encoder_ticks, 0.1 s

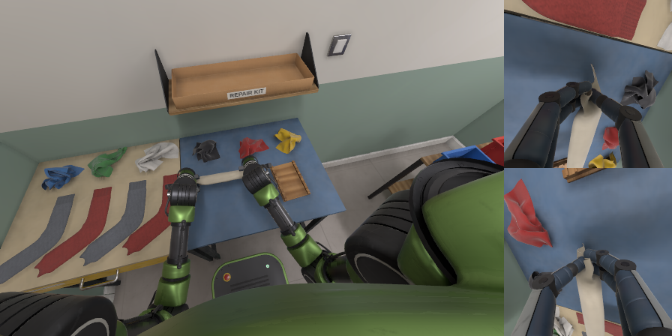R joints -23 -9 121 -25 -58 -152, 509 -99 885, 33 0 -94, -94 3 -33, 0, tips 0 -9 145, 12 2 146, -12 6 147. L joints -16 -11 123 -20 -56 -157, 510 145 885, 33 1 -94, 94 7 33, 0, tips 0 6 145, 12 -3 146, -12 -7 147. Torso joints 613. Base. Camera 99 -16 1604, 51 -12 -85, -23 -97 0
1781,1951,3422,1761,1387,318,0,0,-9,145,12,2,146,-12,6,147,1868,1928,3443,1821,1410,260,0,0,6,145,12,-3,146,-12,-7,147,613,0,0,2048

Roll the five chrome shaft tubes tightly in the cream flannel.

1764,1914,3450,1711,1440,362,0,0,16,131,12,-16,136,-12,-13,136,1855,1890,3473,1780,1470,299,0,0,-18,130,12,15,136,-12,13,136,613,0,0,2048
